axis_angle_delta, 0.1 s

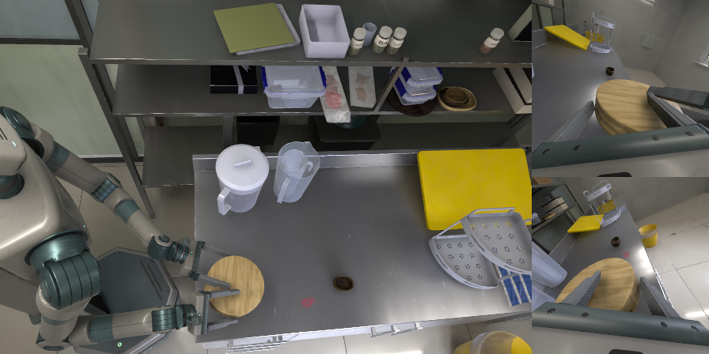R 405 -445 168, 83 -27 -49, -52 -70 -49, 90. L 451 -324 167, 65 -68 -35, -56 -73 39, 123. Camera 249 -605 1523, 35 34 -87, 82 -56 11

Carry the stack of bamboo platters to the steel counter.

right position: 0.8 1.2 -2.7; rotation: 0.74 -0.53 0.42 3.8; gripper: 8.7
left position: -1.0 -1.4 -2.5; rotation: -0.62 0.12 -0.78 4.0; gripper: 11.8
